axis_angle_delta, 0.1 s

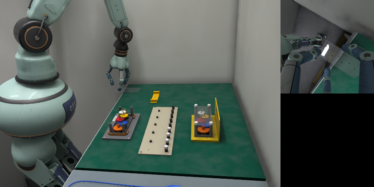R 239 232 34, -22 4 -97, 95 -20 -23, 64, tips 0 -25 146, 41 24 147, -41 24 147. Base. Camera 426 -980 475, -6 92 -38, 100 3 -8

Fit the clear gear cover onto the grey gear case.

position: 0.0 0.0 -0.2; thumb: 0.0 0.0 0.0; index: 0.0 0.0 0.0; middle: 0.0 0.0 0.0
base: 0.0 0.0 0.0
